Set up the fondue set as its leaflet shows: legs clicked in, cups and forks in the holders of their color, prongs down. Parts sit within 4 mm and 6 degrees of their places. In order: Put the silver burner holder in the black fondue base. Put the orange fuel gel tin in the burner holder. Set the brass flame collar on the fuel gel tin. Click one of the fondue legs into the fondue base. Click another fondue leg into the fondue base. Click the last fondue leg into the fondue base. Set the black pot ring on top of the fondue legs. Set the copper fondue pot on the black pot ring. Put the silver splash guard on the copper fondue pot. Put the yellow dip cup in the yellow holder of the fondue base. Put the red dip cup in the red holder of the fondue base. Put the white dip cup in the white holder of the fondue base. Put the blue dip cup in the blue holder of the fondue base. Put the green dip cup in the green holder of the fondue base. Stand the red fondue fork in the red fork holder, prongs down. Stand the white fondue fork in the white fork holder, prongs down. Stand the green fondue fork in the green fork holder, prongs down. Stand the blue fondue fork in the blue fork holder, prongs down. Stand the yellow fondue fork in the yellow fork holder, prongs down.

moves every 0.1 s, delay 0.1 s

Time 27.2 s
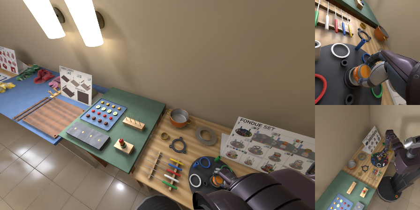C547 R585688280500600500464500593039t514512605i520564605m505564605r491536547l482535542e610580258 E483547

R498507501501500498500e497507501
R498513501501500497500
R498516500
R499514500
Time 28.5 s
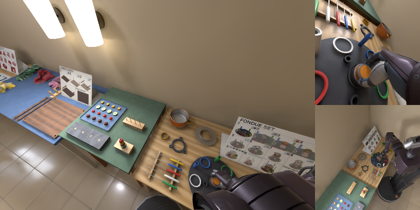C547 R585697280502600501464500593040t513512605i520564605m505564605r491536547l482535542e607588256 E483547

Rt500496500i500504500m500504500
Rt500491500i500511500m500511500r500500501l500500501
Rt499482499i500519500m500519500r500498505l500498504
Rt499486500r500499504l500499503
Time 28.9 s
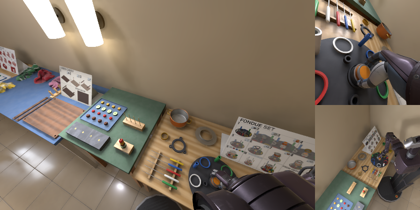C547 R585697280503600501464500593049t513507605i520569606m505569606r491536547l482535542e607588256 E483547

Ri500509499r500498504l501498505
Rt500499500r500500504
Rl501499503
Rr500501503
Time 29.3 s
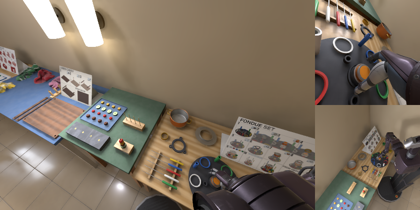C547 R585697280503600501464500593079t512493604i520585606m505585606r491534551l482533547e607588256 E483547

Rr500500502l500500501
R499493501l500500501
R498482501
R494472506500501500500
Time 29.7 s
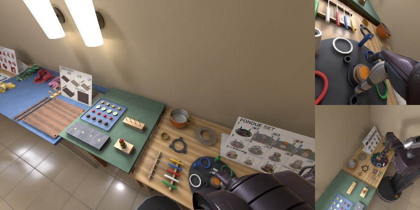C547 R585695281503600501464500593078t513494605i520585605m505585605r491534555l482533549e607587256 E483547

R486468514500502500500
R476471525500503500500
R467477534500503500500
R461485539500503501500
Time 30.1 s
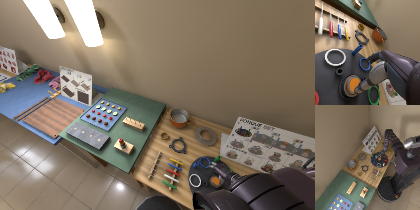C547 R581685285503600501466500594078t513494605i520585605m505585605r491534555l482533550e610578261 E483547

R458490543500504501500
R458495543500504501500
R458497543500504500500
R459499543500504500500
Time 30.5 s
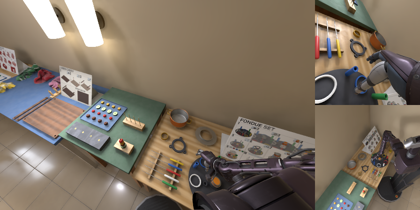C547 R564681303502600501472500596078t513494605i520585605m505585605r491534555l482533550e608582265 E483547

R459500543500504500500
R458501543500504501500e477527522
R459502542500503500500e474525524
R459503542500503500500e470525525
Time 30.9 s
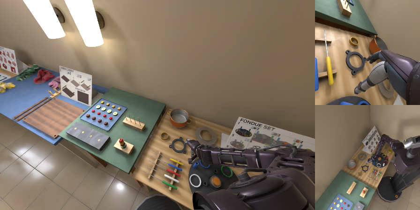C547 R551681318501600500476500597078t513494605i520585605m505585605r491534555l482533550e600592271 E483547

R459504542500504500500e467525524
R459504542500504501500e463524525
R459506542500504500500e460522525
R460509541501504500500e456520524
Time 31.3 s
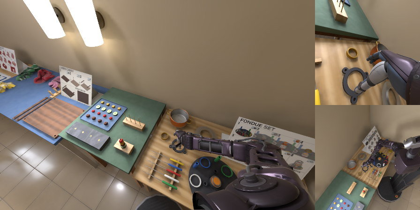C547 R533683336501600500481500598078t513494605i520585605m505585605r491534555l482533550e588602281 E483547

R460513540501504500500
R465516535501504500500
R472520528500503500500
R482521518
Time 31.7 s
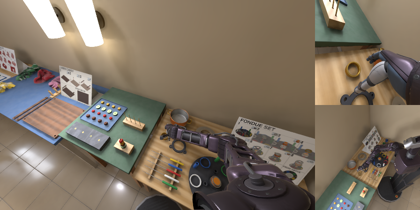C547 R520687350501600500486500599078t513494605i520585605m505585605r491534555l482533550e570609290 E483547

R490518510501502500500
R497513503
hold
R500502498
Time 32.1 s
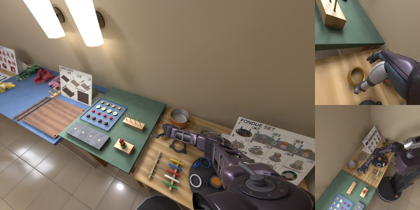C547 R516695355501600500488500599078t513494605i520585605m505585605r491534555l482533550e558613292 E483547

hold
hold
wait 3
R500499498
hold
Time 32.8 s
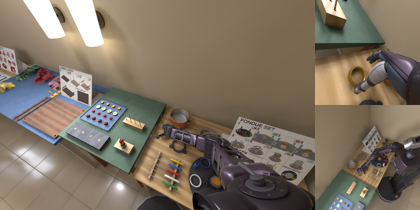C547 R516695355501600500488500599078t513494605i520585605m505585605r491534555l482533550e558613292 E483547

hold
hold
R500513499500500501500
R500524499
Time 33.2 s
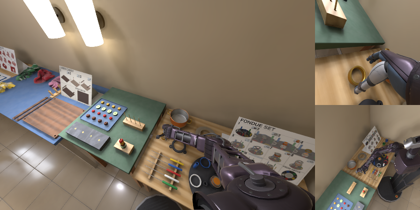C547 R516695355501600500488500599078t513494605i520585605m505585605r491534555l482533550e558613292 E483547

R499527498
R499519499500500500500
R499510499
hold
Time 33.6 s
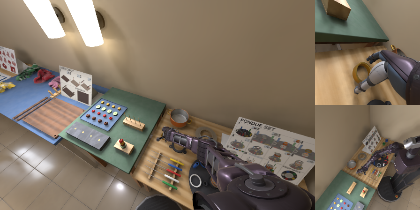C547 R516704355500600500488500599078t513494605i520585605m505585605r491534555l482533550e551617291 E483547

hold
hold
Rt500504500i500495500m500496500
hold
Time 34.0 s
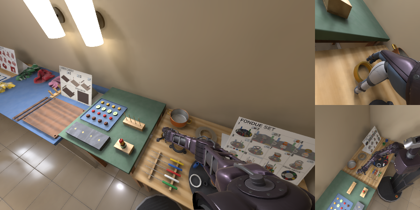C547 R516704355500600500488500599078t513494605i520585605m505585605r491534555l482533550e550617291 E483547

R500500499t500504500i500495500m500496500
Rt500503500i500496500m500495500
Rt500504500i500495500
Rm500495500
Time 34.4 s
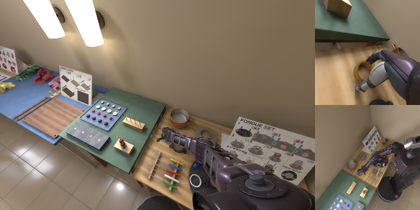C547 R516705355500600500488500599067t513499605i520578605m505579605r491534555l482533550e550617291 E483547

Rt500503500i500496500m500495500
Rt500503500i500495500m500495500
Rt500503500i500495500m500495500
Rt500503500i500495500m500495500
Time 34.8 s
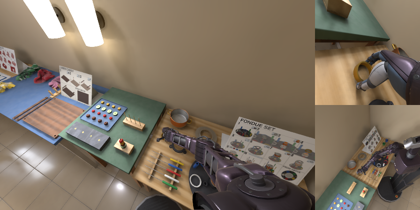C547 R516705355500600500488500599059t513502605i520574605m505574605r491534555l482533550e550617290 E483547

Rt500503500i500495500m500495500
Rt500499500i500501500m500495500
Rt500503500i500499500m500499500
Rt500510500i499497500m500497499r500500498l500501499
Rt501517499i499493499m500495498l501500498
Ri499493499m500493498r500500497
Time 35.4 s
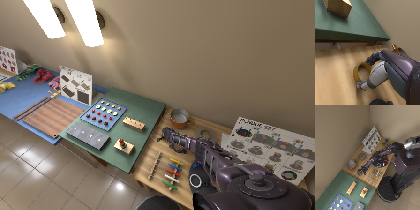C547 R516705355500600500488500599054t513504605i520570605m505570606r491534555l482533550e550617291 E483547

R500491498t501516499i499491499m500492498l501501498
R501476496m500491499r500500498l501500498
R506465486500499500500r500500498e545487499
R513463472500498500500m500492499r500500498l500500498
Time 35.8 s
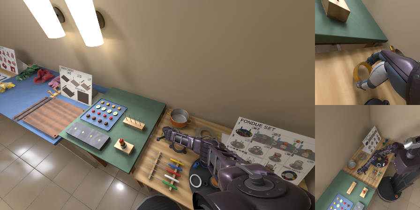C547 R516699354500600500488500599052t513505605i520570605m505570605r492534552l483533547e554616290 E483547

R519468458
R522472451499498500500t500516499r500500498l500500498
R521478451499498500500
R519484456
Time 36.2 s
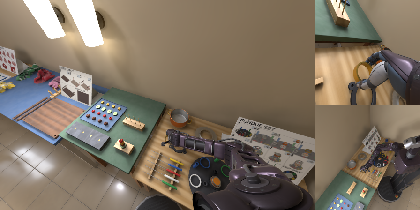C547 R522688341500600500486500599052t513505605i520570605m505570605r492534550l482533545e574611285 E483547

R515490465500499500500r500501498l500501499e527488485
R511496475500499500500
R506500484
R502501493
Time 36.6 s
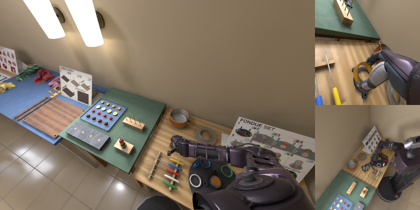C547 R529684326500600500484500599052t513505605i520570605m505570605r492535548l482534544e586606278 E483547

R500500498
hold
hold
B500498496
B500494484
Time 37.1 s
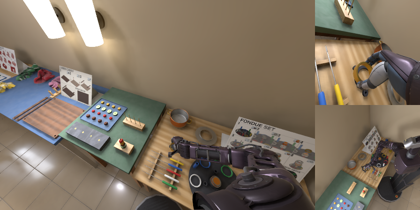C547 R529684325500600500484500599052t513505605i520570605m505570605r492535548l482534543e587606277 E483547

B500488467
B500483450
B499478437
B499476431
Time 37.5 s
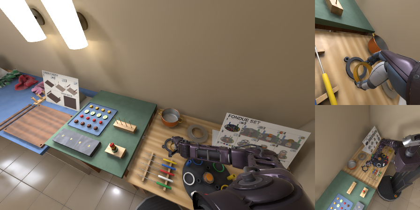C547 R530684325500600500484500599052t513505605i520570605m505570605r492535548l482534543e588606277 E483547

B499475430
B499477435
B499481446
B500486461
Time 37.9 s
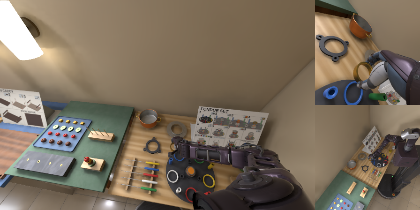C547 R529684325500600500484500599052t513505605i520570605m505570605r492535548l482534543e584606279 E483547

B500493479
hold
hold
hold
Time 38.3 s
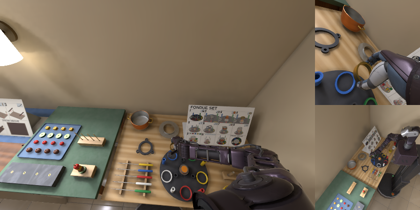C547 R529684325500600500484500599052t513505605i520570605m505570605r492535548l482534543e586606277 E483547

hold
hold
hold
hold
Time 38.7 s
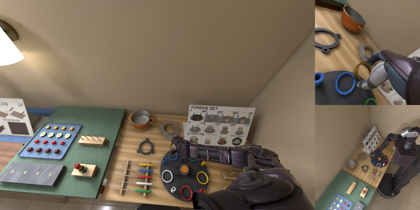C547 R529684325500600500484500599052t513505605i520570605m505570605r492535548l482534543e587606277 E483547

hold
R502493493
R506488485500499500500
R513490471
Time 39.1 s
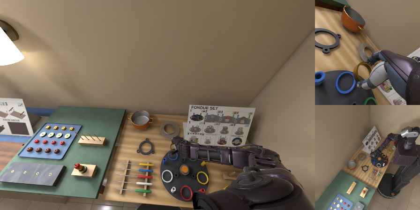C547 R530683325500600500484500599052t513505605i520570605m505570605r492535548l482534543e587606277 E483547

R518498460500498500500
R522506452500498500500
R522511451500498500500
R519514457500498500500e513493481
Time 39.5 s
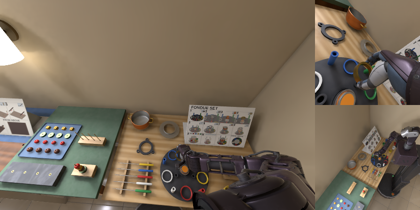C547 R536682311500600500482500598052t513505605i520570605m505570605r492535548l482534543e595601270 E483547

R515515465
R510515477499499500500
R505514487
R501508495
